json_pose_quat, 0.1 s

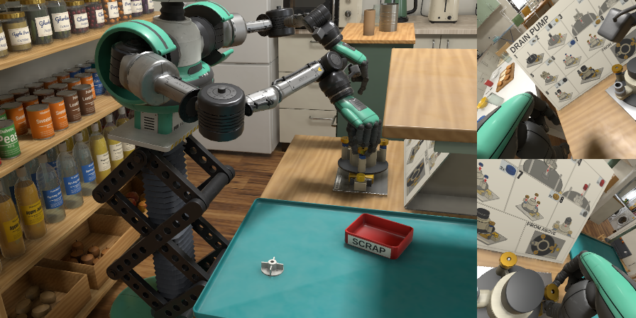R 568 -74 92, 0 -1 -100, 91 -42 0, 9, tips 15 27 124, 16 59 124, 6 43 71, -10 40 62, -21 39 56. L 500 184 172, 1 0 -100, -100 -7 -1, 18, tips 15 -23 124, 15 -70 125, 6 -44 75, -10 -40 66, -21 -39 59. Base. Camera 685 -1207 558, -33 86 -39, 94 34 -5
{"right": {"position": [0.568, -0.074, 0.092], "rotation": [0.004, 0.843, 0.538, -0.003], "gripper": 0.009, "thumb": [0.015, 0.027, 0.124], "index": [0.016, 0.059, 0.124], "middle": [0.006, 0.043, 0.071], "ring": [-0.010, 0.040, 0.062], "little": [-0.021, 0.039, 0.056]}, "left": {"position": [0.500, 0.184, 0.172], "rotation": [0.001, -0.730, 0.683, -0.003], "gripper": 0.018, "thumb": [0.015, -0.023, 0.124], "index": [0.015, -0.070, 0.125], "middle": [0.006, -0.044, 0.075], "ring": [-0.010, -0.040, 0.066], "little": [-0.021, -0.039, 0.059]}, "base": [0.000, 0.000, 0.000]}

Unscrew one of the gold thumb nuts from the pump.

{"right": {"position": [0.570, -0.074, 0.096], "rotation": [0.004, 0.770, 0.637, -0.002], "gripper": 0.000, "thumb": [0.017, 0.043, 0.120], "index": [0.018, 0.048, 0.120], "middle": [0.006, 0.043, 0.068], "ring": [-0.010, 0.040, 0.060], "little": [-0.020, 0.040, 0.055]}, "left": {"thumb": [0.016, -0.023, 0.124], "ring": [-0.010, -0.040, 0.067]}}
